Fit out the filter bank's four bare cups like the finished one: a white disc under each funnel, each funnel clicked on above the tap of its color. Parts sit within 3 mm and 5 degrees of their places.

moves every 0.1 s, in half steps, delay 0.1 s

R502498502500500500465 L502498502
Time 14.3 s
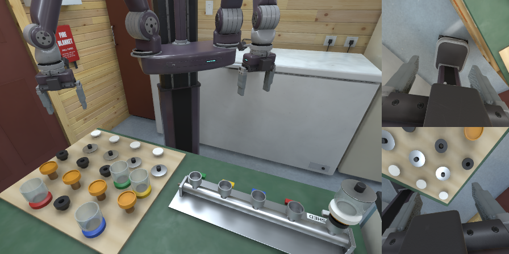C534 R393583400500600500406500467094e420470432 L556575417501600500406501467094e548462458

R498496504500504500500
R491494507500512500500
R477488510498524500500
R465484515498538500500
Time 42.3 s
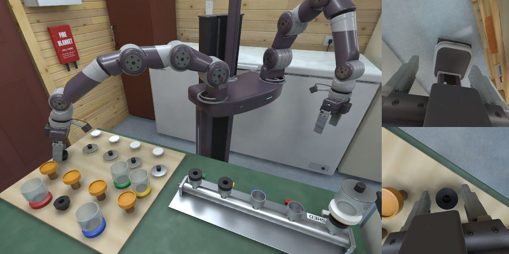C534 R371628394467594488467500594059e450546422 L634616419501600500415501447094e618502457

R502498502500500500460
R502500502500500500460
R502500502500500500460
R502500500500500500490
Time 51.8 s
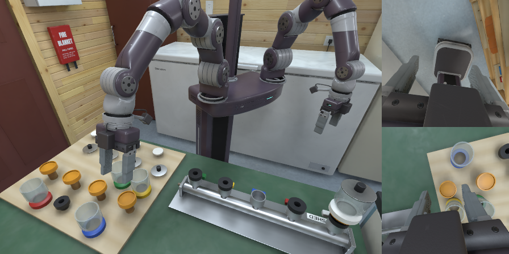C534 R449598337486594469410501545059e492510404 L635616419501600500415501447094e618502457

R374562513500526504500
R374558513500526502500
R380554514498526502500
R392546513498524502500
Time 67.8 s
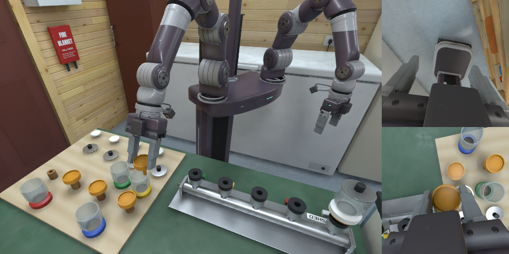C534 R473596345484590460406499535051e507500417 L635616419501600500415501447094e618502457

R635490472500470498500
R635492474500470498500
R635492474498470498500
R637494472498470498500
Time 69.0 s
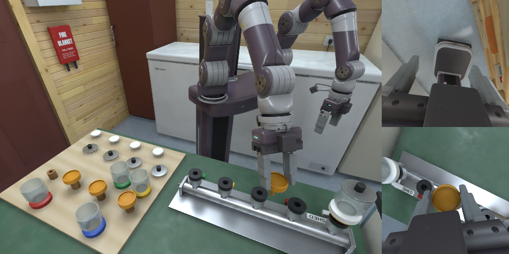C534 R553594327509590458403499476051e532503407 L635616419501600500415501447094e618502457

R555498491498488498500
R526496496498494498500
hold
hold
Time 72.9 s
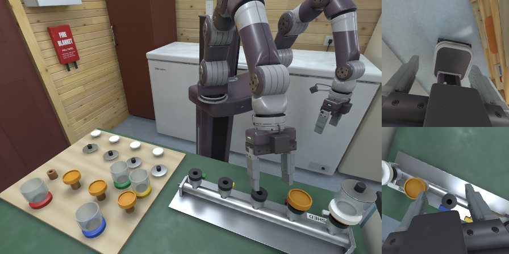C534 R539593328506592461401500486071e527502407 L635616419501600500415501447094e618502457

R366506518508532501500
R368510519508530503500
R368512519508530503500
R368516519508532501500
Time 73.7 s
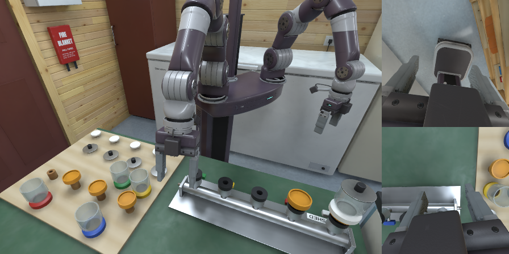C534 R484600335493596473404501530071e506505405 L635616419501600500415501447094e618502457

R373530527506530501500
R377534531506530499500
R377534533506530499500
R377534533506532499500
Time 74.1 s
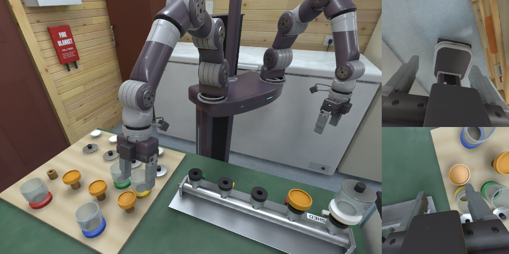C534 R457607341490597479413501549071e493512402 L635616419501600500415501447094e618502457

R379532534506530499500
R389530533504528498500
R403526530504524498500
R432518522504518500500
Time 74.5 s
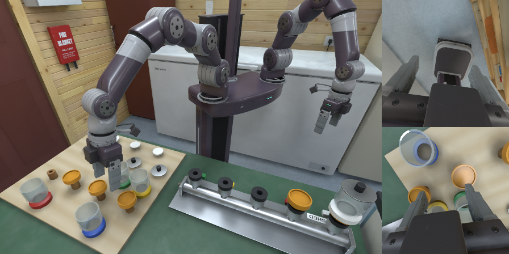C534 R434614348489598485424501565071e480521400 L635616419501600500415501447094e618502457

R457510514502510502500
R479504506500506502500
hold
hold
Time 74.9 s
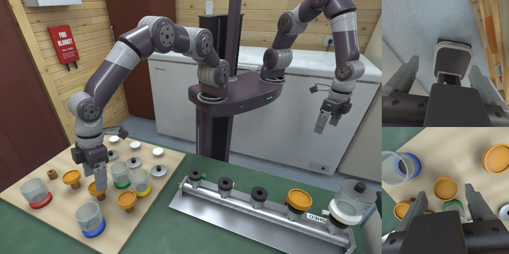C534 R428616349488598487428501569071e477524400 L635616419501600500415501447094e618502457

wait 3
R502496502
hold
hold
R502498502
hold
R502500502
R500512500
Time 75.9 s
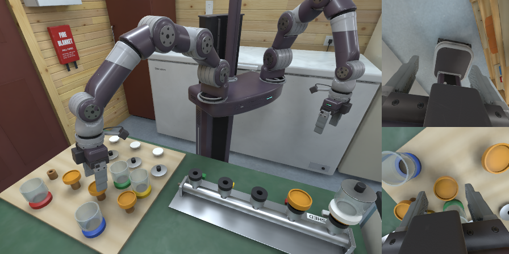C534 R429616349488598487428500570071e477524400 L635616419501600500415501447094e618502457

R498524500
R496530498
R496528498
R498518500
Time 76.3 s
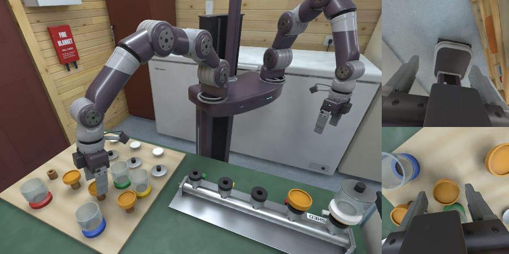C534 R428621349488598487428500570071e475528398 L635616419501600500415501447094e618502457

R500508502
hold
hold
R500498502500500500460
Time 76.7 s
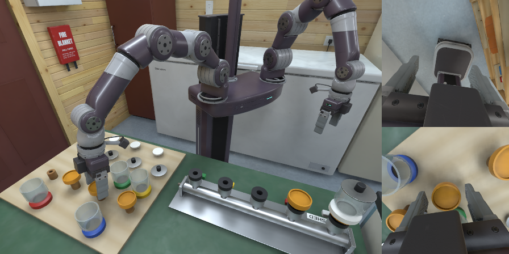C534 R428623348488598487428500570071e475529398 L635616419501600500415501447094e618502457

R500498502500500500460
R500498502500500500460
R502498502500500500490
R502498502500500500490
R502498502500500500490
hold
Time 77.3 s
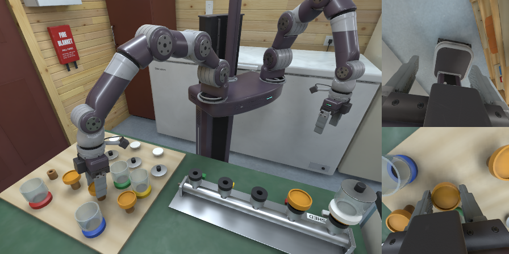C534 R428623348488598487428500570051e475529398 L635616419501600500415501447094e618502457

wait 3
R500484502
R500466502
R502446502
R510436503500498500500
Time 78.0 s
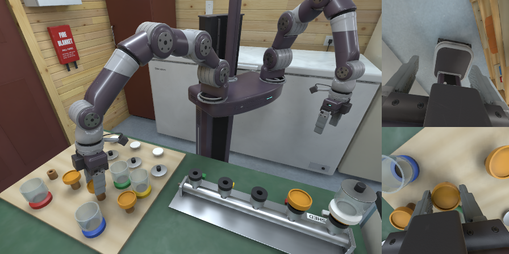C534 R428619348488598487428500570051e475527399 L635616419501600500415501447094e618502457

R536432499500490500500
R566436498500484500500
R599442497500476500500
R621452496500472500500
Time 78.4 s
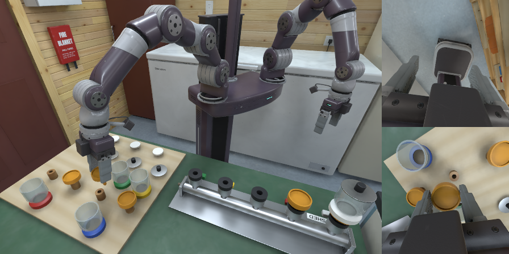C534 R437606348488598486423500563051e482517402 L635616419501600500415501447094e618502457

R633460495500468498500
R637468494500468498500
R637472494500468498500
R637476494502468498500
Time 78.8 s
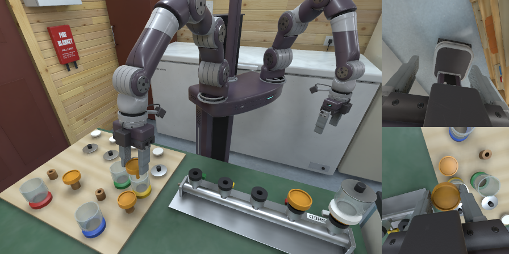C534 R469598345491598483409499542051e501504407 L635616419501600500415501447094e618502457

R637482494502466498500
R639486496500466498500
R639490498500468498500
R639494498500468498500
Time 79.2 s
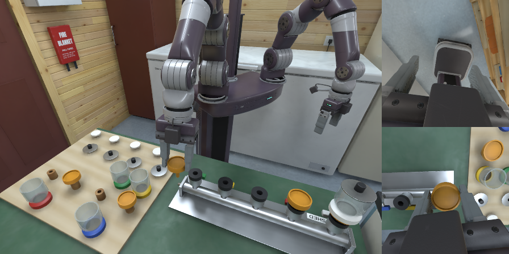C534 R497595344495598482402498519051e513500410 L635616419501600500415501447094e618502457

R629496499500470498500
R612498500500474498500
R580498499500480496500
R548498500500488496500
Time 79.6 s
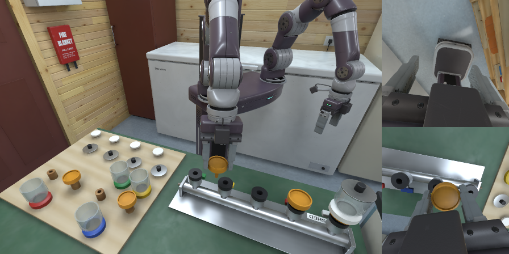C534 R520594343498598482400499501051e521499411 L635616419501600500415501447094e618502457

R522498502500494498500
hold
hold
hold
R500508502498500500500
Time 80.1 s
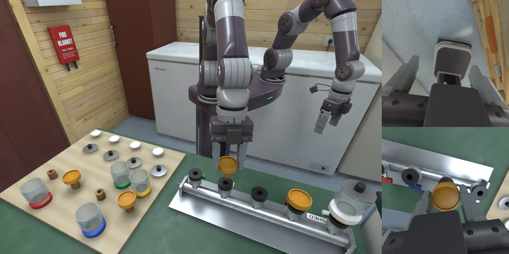C534 R523595343500598482400499498051e522499411 L635616419501600500415501447094e618502457

R500518502
R500522502
R500524502
R500524502
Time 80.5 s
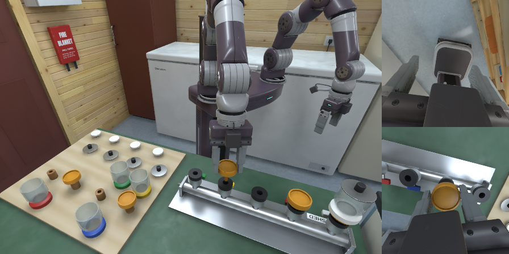C534 R523598343500598482400500498051e522500409 L635616419501600500415501447094e618502457

R500524504
R500522504
R500522502
R500516502
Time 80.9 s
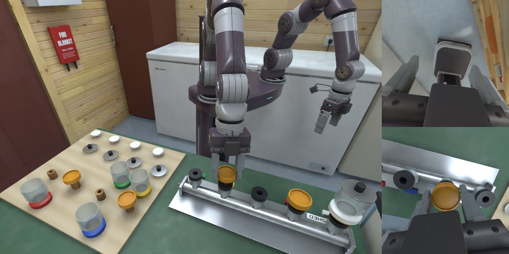C534 R523604343500598482400499498051e522503406 L635616419501600500415501447094e618502457

R502508502
R502502502
hold
R500500502
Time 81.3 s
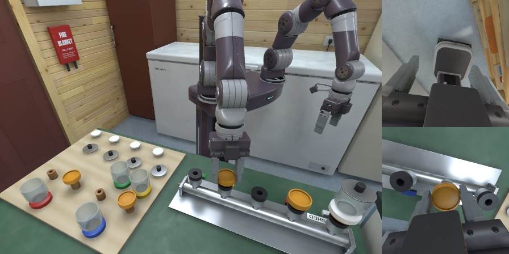C534 R523606343500598481400499498051e522504405 L635616419501600500415501447094e618502457

hold
R500500502500500500512
hold
hold
hold
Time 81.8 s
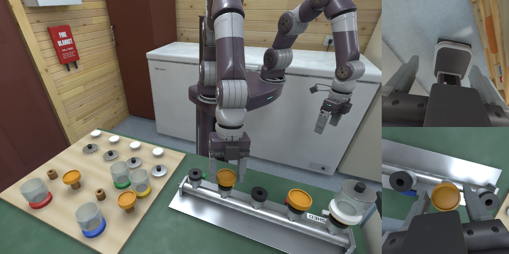C534 R523607343500598482400499498063e522504405 L635616419501600500415501447094e618502457

hold
hold
R500482502
R498466502
R484452501498504500500
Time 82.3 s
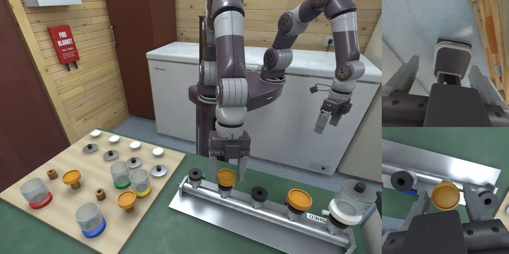C534 R523604342500598481400499498063e522503406 L635616419501600500415501447094e618502457

R462446499500510500507
R424452491500518500500
R393466487500526500500
R375490485502530500500
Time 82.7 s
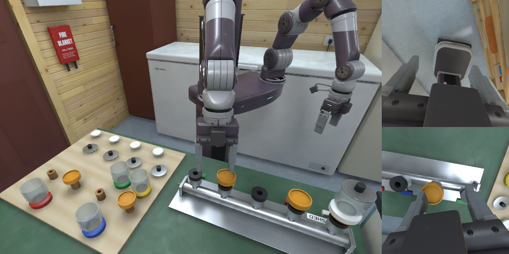C534 R512594341498598481400500507070e519500410 L635616419501600500415501447094e618502457

R369512487502532500500
R368534489500532500500
R374548493500530502500
R378560497500530502500
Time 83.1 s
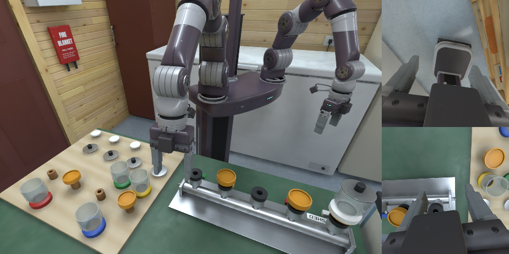C534 R485598338496598483404501529070e508504405 L635616419501600500415501447094e618502457

R381564502500530502500
R393560503500526502500
R409552504498522502500
R437536507498516502500
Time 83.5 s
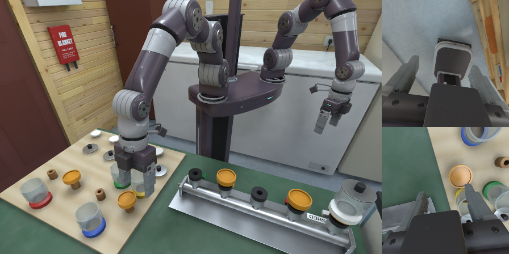C534 R461611338493599485412501547070e495514398 L635616419501600500415501447094e618502457

R465520507500510502500
R486508505
hold
hold
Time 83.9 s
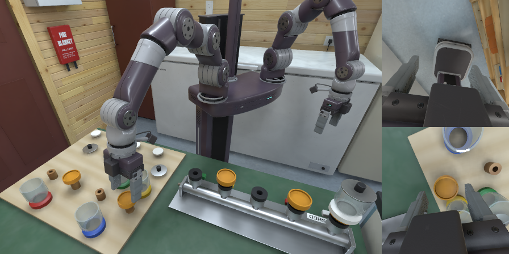C534 R454615339491599485415501553070e489519396 L635616419501600500415501447094e618502457

hold
R498510500
R498524498
R498532498
R498530498
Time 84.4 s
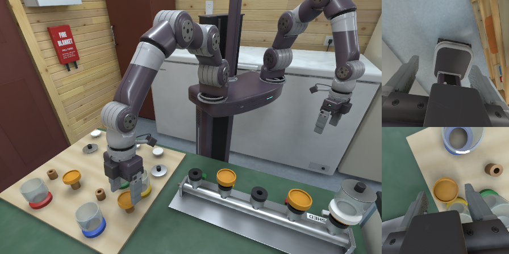C534 R454618338491598485415500553070e489521395 L635616419501600500415501447094e618502457

R498518498
R500506500
hold
hold
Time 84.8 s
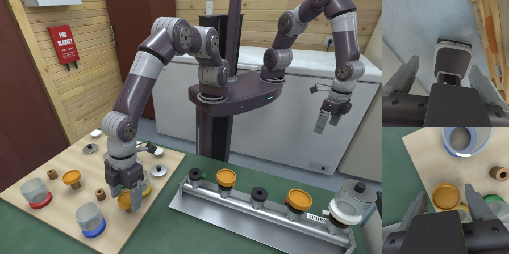C534 R453623338491599485415500553070e488524393 L635616419501600500415501447094e618502457

R500498502498502500460
R500500502498502500460
R500498502500500502460
R500498502500500502490
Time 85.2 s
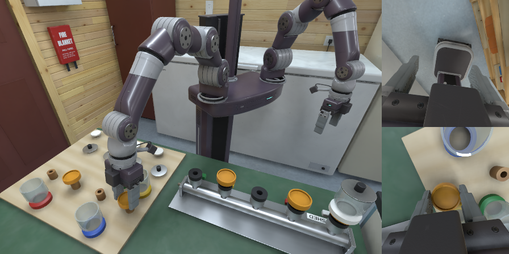C534 R453623338491598485416501554050e487524393 L635616419501600500415501447094e618502457

R500498502500500500490
R502498502500500500490
hold
hold
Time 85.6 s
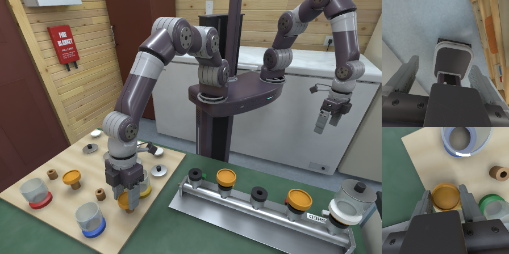C534 R453623338490598485416500554050e488524393 L635616419501600500415501447094e618502457

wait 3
R500484504
R500466504
R502448502
R508436501500498500500
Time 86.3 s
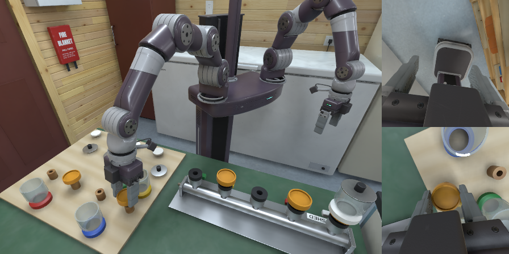C534 R453617338490598485416500554050e489520395 L635616419501600500415501447094e618502457

R531428495500492498500
R559426487500484498500
R592434480500476500500
R616446478500472500500
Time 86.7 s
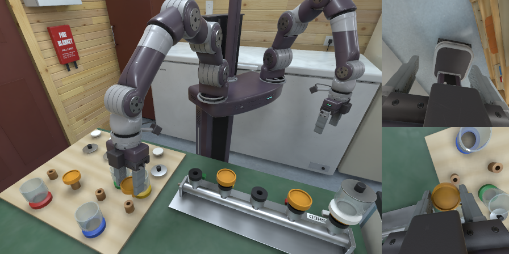C534 R462604335492598484411500546050e494514397 L635616419501600500415501447094e618502457

R628458479500470500500
R632466481500468498500
R634476487500468498500
R635482492500468498500
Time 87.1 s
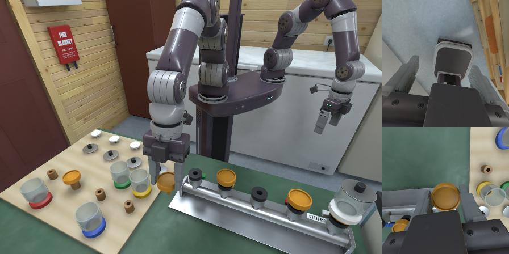C534 R489596330495598482403499526050e507507399 L635616419501600500415501447094e618502457

R637486498500468498500
R638490504500466498500
R637496512500466498500
R635498518500468498500
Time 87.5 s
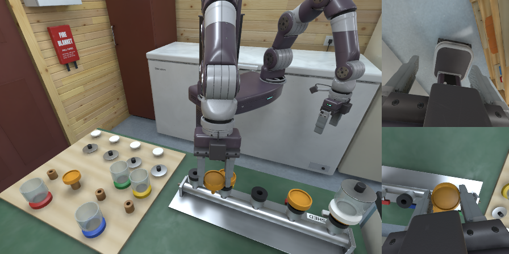C534 R521594330499598482400499500050e521504401 L635616419501600500415501447094e618502457

R623498521500470498500
R605498521500474498500
R571500518500482498500
R541500512500490498500
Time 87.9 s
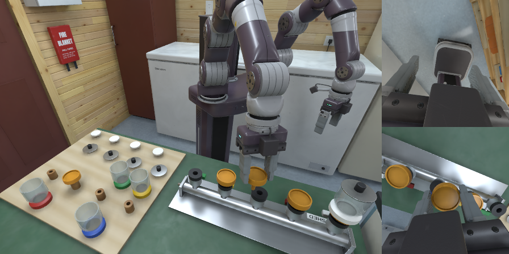C534 R541594333502598482401499483050e528504403 L635616419501600500415501447094e618502457

R518500506
hold
R502498502
hold
hold
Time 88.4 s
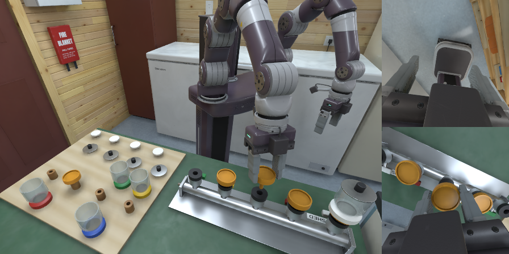C534 R544595334504598482402500480050e530504403 L635616419501600500415501447094e618502457

R500508504
R498518504
R498522504498500500500
R500522502
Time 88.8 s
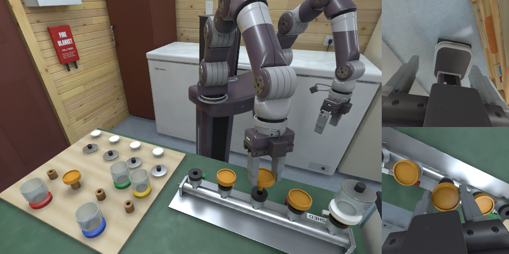C534 R544597334504598482402500480050e530504403 L635616419501600500415501447094e618502457

R500524502
R500524502
R500524502
R500522504
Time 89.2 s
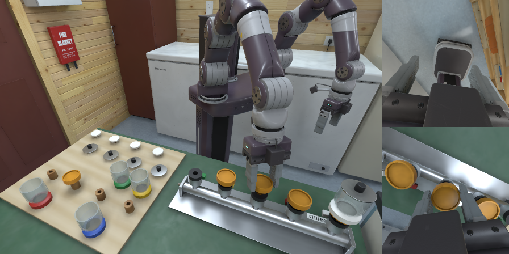C534 R544604334504598481402500480050e531507400 L635616419501600500415501447094e618502457

R500516502
R500508502
hold
hold
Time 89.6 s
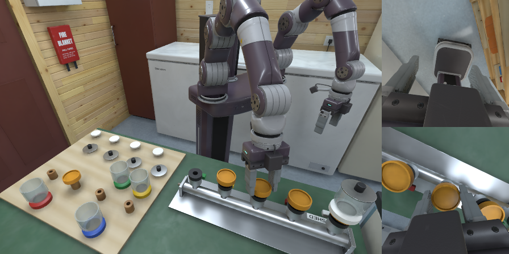C534 R544606334504598481402500480050e531508399 L635616419501600500415501447094e618502457

R500500502500500500513
hold
hold
hold
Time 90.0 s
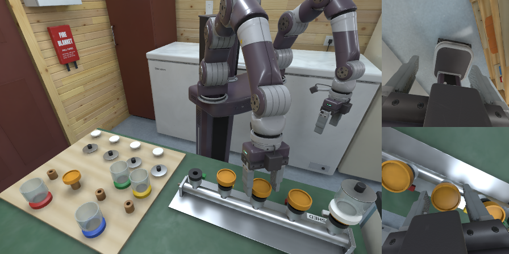C534 R544606334504598481402500480063e531508399 L635616419501600500415501447094e618502457

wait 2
R500484502
R498468502
R486454505500502500500
R467452507500508500507
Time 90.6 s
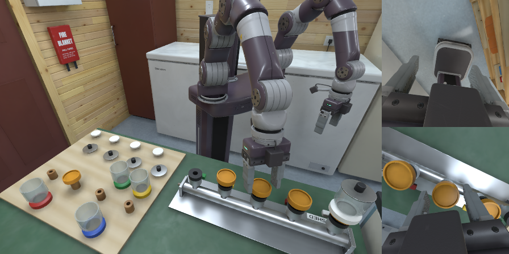C534 R544602334504598481402500480063e531507400 L635616419501600500415501447094e618502457

R431458512500516500500
R398470519498524500500
R378484522498528502500
R372496523498530502500
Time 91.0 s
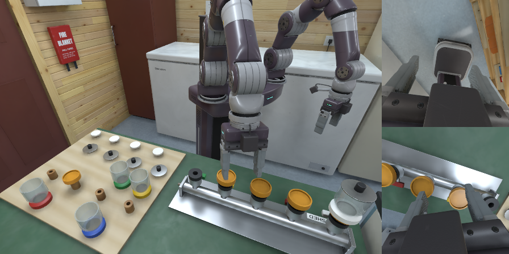C534 R524594337501598479400500496070e522501408 L635616419501600500415501447094e618502457

R369504525500530502500
R367508525500532502500
R367514525498532502500
R367518525498530502500
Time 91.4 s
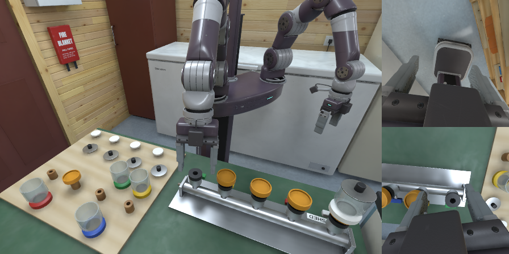C534 R496596342497598478402501519070e512501410 L635616419501600500415501447094e618502457

R369520527498530502500
R369524527498532504500
R371526529500532504500
R371528529500530504500
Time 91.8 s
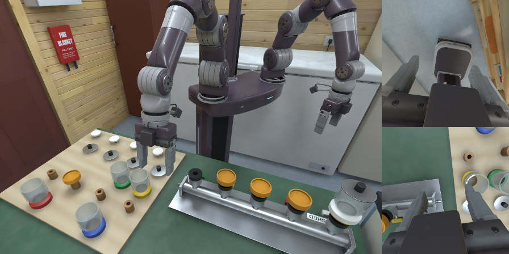C534 R472601347492597478407501537070e503503409 L635616419501600500415501447094e618502457

R371528527498530504500
R369528527498532504500
R369526527498532502500
R369526527498530504500
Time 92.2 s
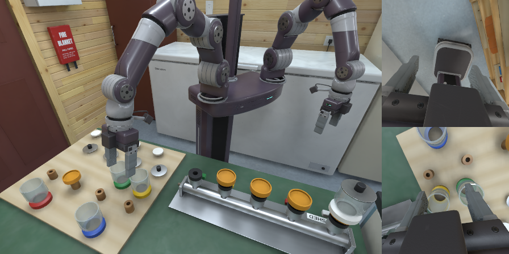C534 R442607353487597480419501559070e486511407 L635616419501600500415501447094e618502457

R371526525498530504500
R372524523498530504500
R380524524500528504500
R394522521500526504500
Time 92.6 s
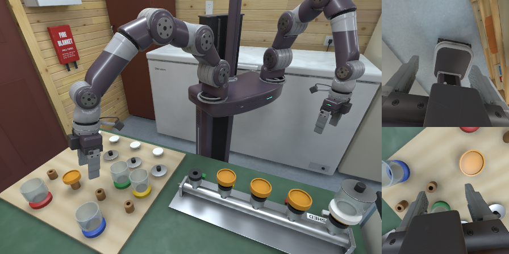C534 R415613358482597483433501575070e472523406 L635616419501600500415501447094e618502457

R424514516500518504500
R453508510500512504500
R478502504
hold
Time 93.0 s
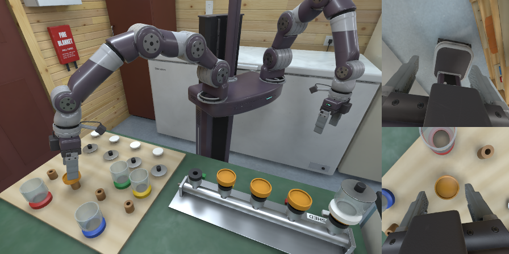C534 R404615360480597485441500581070e466529406 L635616419501600500415501447094e618502457

R500498502
hold
R500500502
R498512500
R496524498
